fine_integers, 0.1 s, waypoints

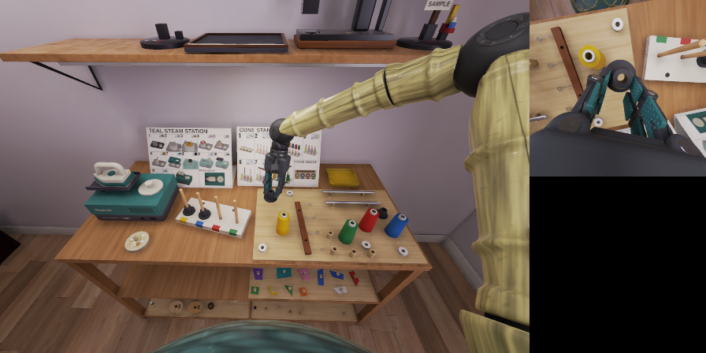R 696 8 183, -23 10 -97, 41 91 -1, 33. Base. Camera 134 5 743, 75 5 -66, 6 -100 0
69582,844,18310,-6142,-28286,-657,3271,0,0,0

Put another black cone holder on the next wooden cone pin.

69121,8374,20131,-6147,-28292,-811,2149,1,3,-10
